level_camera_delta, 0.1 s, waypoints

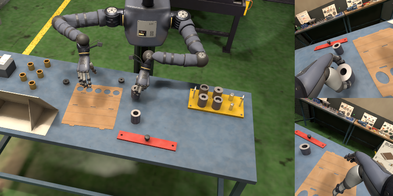R -254 1177 1266, 29 96 -5, -17 0 -98, 96, tips 15 -12 123, 21 106 124, 4 106 125, -13 107 122, -28 104 102. L -3 1297 1307, -31 95 -1, -4 0 100, 48, tips 14 -12 124, 24 -75 125, 6 -76 125, -10 -42 57, -22 -42 51. Base. Camera 1371, 4 72 69, 100 -5 0

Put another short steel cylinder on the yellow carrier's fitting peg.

R500500501500500500500t500500500i500500500m500500500r500500500l500500500 L500480501500498500485t505457487i497522495m500523493r500500500l500500499 B500500500
